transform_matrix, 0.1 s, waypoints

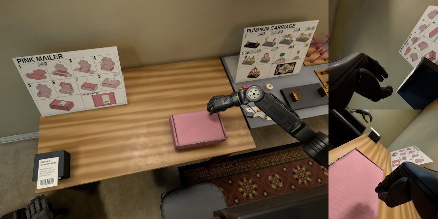R 486 -50 126, 3 26 -97, 12 96 26, 0, tips 11 38 101, 19 42 105, 3 41 105, -10 42 102, -23 43 92. L 262 675 103, 80 35 -48, -52 1 -85, 18, tips 13 -25 104, 17 -55 105, 3 -56 105, -10 -55 102, -23 -57 92. Base. Camera 176 286 925, 41 -14 -90, -20 -98 6
right matrix: -0.992 0.124 0.033 0.486 0.128 0.958 0.255 -0.050 0.000 0.257 -0.966 0.126; gripper: 0.000; thumb: 0.011 0.038 0.101; index: 0.019 0.042 0.105; middle: 0.003 0.041 0.105; ring: -0.010 0.042 0.102; little: -0.023 0.043 0.092
left matrix: 0.291 -0.522 0.802 0.262 -0.937 0.015 0.350 0.675 -0.194 -0.853 -0.485 0.103; gripper: 0.018; thumb: 0.013 -0.025 0.104; index: 0.017 -0.055 0.105; middle: 0.003 -0.056 0.105; ring: -0.010 -0.055 0.102; little: -0.023 -0.057 0.092
base: 0.000 0.000 0.000

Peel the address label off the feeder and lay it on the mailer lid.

right matrix: -0.993 0.117 0.032 0.486 0.121 0.956 0.267 -0.049 0.001 0.269 -0.963 0.126; thumb: 0.009 0.036 0.101; index: 0.019 0.041 0.104
left matrix: 0.287 -0.529 0.799 0.282 -0.938 0.016 0.347 0.674 -0.196 -0.849 -0.491 0.082; gripper: 0.016; thumb: 0.013 -0.025 0.103; index: 0.017 -0.054 0.105; middle: 0.003 -0.057 0.106; ring: -0.010 -0.056 0.102
